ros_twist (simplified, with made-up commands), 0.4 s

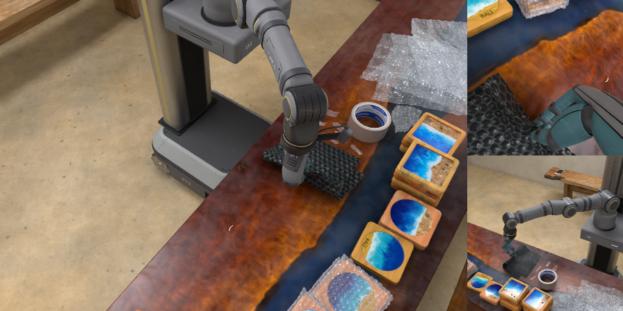R 533 -338 791, -1 54 -84, 8 -84 -54, 1, tips 11 29 105, 18 43 106, 5 43 105. Camera 705 -797 1495, -36 47 -80, 79 61 0

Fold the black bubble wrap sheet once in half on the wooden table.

twist: {linear: {x: -0.002, y: 0.000, z: -0.001}, angular: {x: 0.00, y: 0.00, z: 0.00}}
gripper: {position: 0.000}
thumb: {thumb_x: 0.000, thumb_y: 0.000, thumb_z: 0.000}
index: {index_x: 0.000, index_y: 0.000, index_z: 0.000}
middle: {middle_x: 0.000, middle_y: 0.000, middle_z: 0.000}
